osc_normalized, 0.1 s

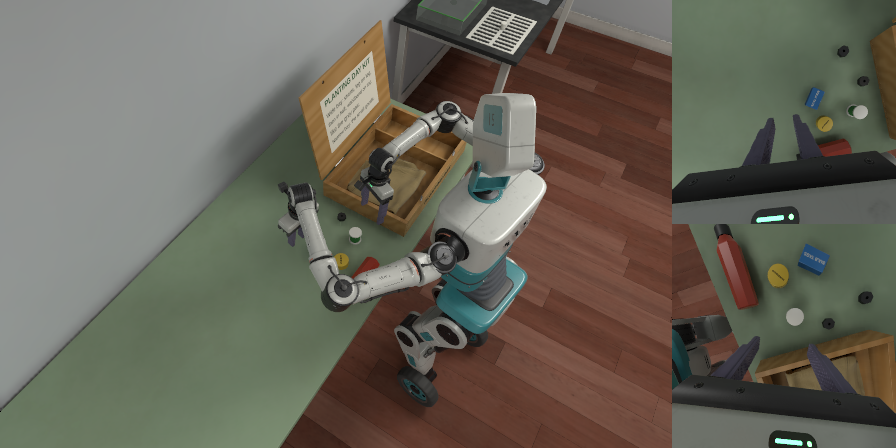R 389 112 172, 1 5 -100, 97 -26 0, 89. L 465 407 242, 15 1 -99, 1 -100 -1, 34. Base. Camera -262 992 1621, 40 -42 -81, -73 -69 0

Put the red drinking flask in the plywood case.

[0.000, 0.003, 0.000, 0.000, 0.000, 0.000, -0.39, -0.001, 0.002, 0.000, 0.001, 0.001, 0.007, 0.46, 0.000, 0.000, 0.086]
